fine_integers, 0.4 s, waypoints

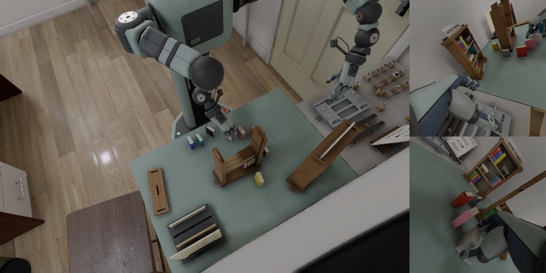R 357 -36 38, 17 5 -98, 94 28 18, 37, tips 12 5 104, 12 73 105, 5 36 62, -9 34 55. L 440 365 140, -17 -25 -95, -82 58 -1, 75, tips 13 5 105, 20 -83 105, 5 -84 105, -8 -34 55. Base. Camera 744 -269 891, -44 14 -89, 47 88 -9
35726,-3635,3775,18161,24216,2139,3702,1225,499,10434,1211,7304,10533,515,3617,6212,-859,3368,5528,43982,36485,14047,13112,-25424,2133,7544,1294,455,10475,2003,-8325,10542,533,-8374,10538,-809,-3393,5523,0,0,0

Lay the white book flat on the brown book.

35740,-3662,3765,18166,24221,2133,2911,1226,1076,10435,1212,6688,10533,516,3618,6222,-866,3449,5490,43989,36483,14031,13115,-25422,2125,7568,1281,451,10476,1930,-8290,10504,453,-8408,10578,-808,-3374,5490,-5,2,4
